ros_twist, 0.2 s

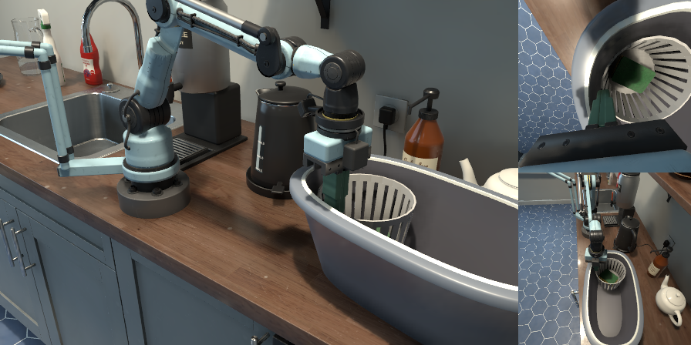R 336 320 165, 0 0 -100, -53 85 0, 0. Camera 1012 140 572, -89 8 -45, 10 100 -1

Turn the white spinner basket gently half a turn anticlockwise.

twist: {linear: {x: 0.024, y: 0.017, z: 0.001}, angular: {x: 0.00, y: 0.00, z: 0.34}}
gripper: {position: 0.001}
